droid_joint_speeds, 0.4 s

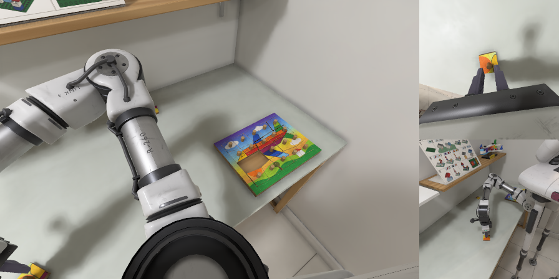R joints -11 107 -86 127 106 -83 78, 331 366 51, 0 -1 -100, 86 -51 1, 23. Torso joints 481. Base. Camera 245 -14 507, 62 -11 -77, -18 -98 0

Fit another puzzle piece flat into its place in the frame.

[-0.01, -0.03, -0.06, 0.01, -0.06, 0.03, 0.02, 0.79, 0.000, 0.000, 0.000, 0.000]
